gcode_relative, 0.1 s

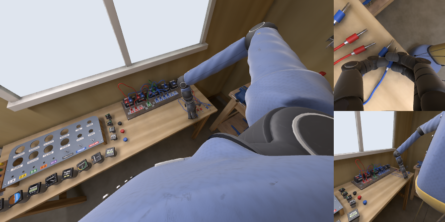R 491 -462 10, -31 -26 -91, -74 67 7, 0, tips 0 -13 158, 15 0 158, -15 14 160. Base. Head -24 57. Camera 121 -36 870, 50 -22 -84, -40 -92 0

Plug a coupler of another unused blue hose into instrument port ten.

G91 G1 X-0.3 Y-0.3 Z13.3 A0.4 B-0.7 C0.0 S0.0
